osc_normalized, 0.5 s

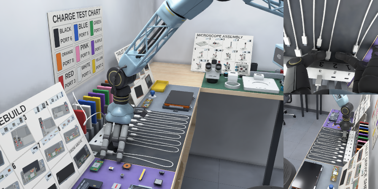R 796 117 7, 5 -1 -100, 10 100 -1, 25, tips 0 -25 158, 30 124 157, 0 23 160, -30 125 157. Base. Camera 640 1054 574, 7 -93 -36, -100 -8 1

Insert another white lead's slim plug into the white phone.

[0.024, 0.138, -0.008, 0.117, -0.016, 0.001, 0.67, 0.000, 0.000, 0.000, 0.000, 0.000, 0.000, 0.000, 0.000, 0.000, 0.000, 0.000, 0.000, 0.000, 0.000, 0.000]
